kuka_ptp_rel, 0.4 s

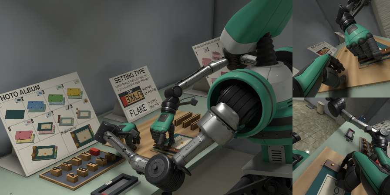R joints 104 32 -111 102 115 -40 -33, 419 34 803, -13 -1 -99, 0 100 -1, 10, tips 18 29 107, 18 63 108, 6 45 64, -10 42 57, -22 41 52. L joints 43 30 -29 82 101 -68 -60, 540 70 805, -4 -51 -86, -25 84 -49, 12, tips 15 -34 123, 21 -61 126, 4 -61 125, -12 -61 122, -28 -64 109. Torso joints 190. Base. Camera -424 1378 1522, 55 -78 -31, -82 -57 0

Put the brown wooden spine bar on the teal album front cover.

R: PTP_REL {A1 -0.51, A2 -0.06, A3 -0.09, A4 -0.28, A5 -0.24, A6 0.22, A7 -0.27}
R: GRIP(0.0)
L: GRIP(31.2)
